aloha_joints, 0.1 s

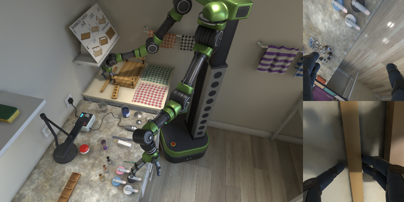R joints 9 27 50 -19 -38 -150, 670 -337 17, 2 -1 -100, -89 46 -2, 35, tips 0 -26 146, 12 25 147, -12 25 147. L joints 41 34 68 -28 -104 -41, 533 686 200, 33 34 -88, -94 6 -33, 126, tips 0 75 145, 12 -74 147, -12 -74 147. Torso joints 732. Base. Camera 603 1122 1219, -15 -67 -73, -98 22 0
[0.716, 0.595, 1.192, -0.491, -1.824, -0.708, 1.00, 0.000, 0.075, 0.145, 0.012, -0.074, 0.147, -0.012, -0.074, 0.147, 0.159, 0.467, 0.870, -0.335, -0.670, -2.626, 0.27, 0.000, -0.026, 0.146, 0.012, 0.025, 0.147, -0.012, 0.025, 0.147, 0.732, 0.000, 0.000, 0.000]

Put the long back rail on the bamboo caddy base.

[0.716, 0.595, 1.192, -0.491, -1.824, -0.708, 1.00, 0.000, 0.075, 0.145, 0.012, -0.074, 0.147, -0.012, -0.074, 0.147, 0.159, 0.467, 0.870, -0.336, -0.669, -2.626, 0.27, 0.000, -0.025, 0.146, 0.012, 0.025, 0.147, -0.012, 0.024, 0.147, 0.732, 0.000, 0.000, 0.000]
